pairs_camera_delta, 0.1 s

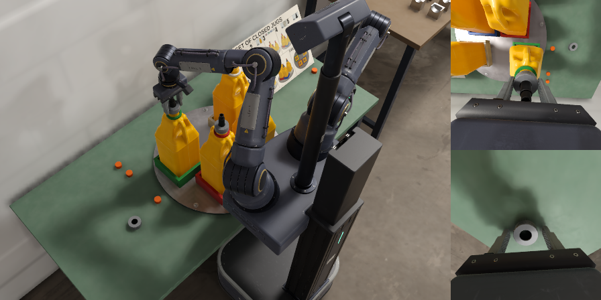R 520 -206 2137, 1 59 81, -8 -81 58, 69. L -182 -152 1642, 0 58 81, -73 55 -40, 49. Base. Camera 1620, 0 -58 -81

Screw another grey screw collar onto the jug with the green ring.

R: position x=+0 y=+0 z=+0 | L: position x=+0 y=+2 z=+2 rotation rx=+0.0 ry=+16.7 rz=+23.2 grip=-9 | base forward=+0 left=+0 turn_left=+0.0
